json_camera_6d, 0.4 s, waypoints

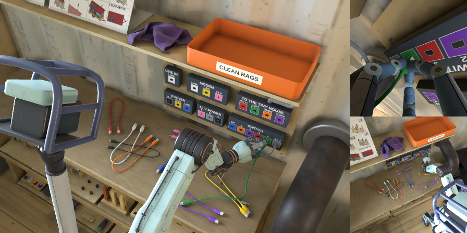R 378 118 1535, 86 -31 40, -17 -92 -34, 5, tips 0 -12 146, 4 2 144, -11 8 147. Base. Camera 1298, 0 -72 -70
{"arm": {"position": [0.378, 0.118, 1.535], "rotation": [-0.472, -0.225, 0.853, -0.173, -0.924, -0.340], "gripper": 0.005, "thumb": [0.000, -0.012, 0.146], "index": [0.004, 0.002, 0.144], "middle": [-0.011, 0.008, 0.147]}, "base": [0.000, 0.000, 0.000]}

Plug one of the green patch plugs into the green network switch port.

{"arm": {"position": [0.379, 0.117, 1.536], "rotation": [-0.473, -0.225, 0.852, -0.174, -0.924, -0.340], "gripper": 0.000, "thumb": [0.000, -0.001, 0.141], "index": [-0.004, -0.003, 0.138], "middle": [0.004, -0.002, 0.138]}, "base": [0.000, 0.000, 0.000]}
